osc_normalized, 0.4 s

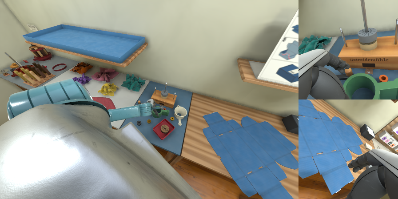R 385 -398 155, 0 0 -100, 100 0 0, 96, tips 15 -12 123, 21 106 124, 4 106 125. L 410 338 79, 36 -21 -91, -51 -86 0, 96, tips 15 9 124, 24 -102 125, 6 -103 125. Base. Head 47 50. Camera 82 56 699, 44 47 -77, 73 -68 0

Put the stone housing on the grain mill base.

[0.000, 0.000, 0.000, 0.000, 0.000, 0.000, -1.00, 0.000, 0.000, 0.000, 0.000, 0.000, 0.000, 0.000, 0.000, 0.000, 0.067, -0.044, -0.179, 0.000, 0.000, 0.000, -0.77, 0.000, -0.044, 0.006, 0.000, 0.028, 0.001, 0.001, 0.032, 0.001, 0.000, 0.000, 0.000, 0.000, 0.000]
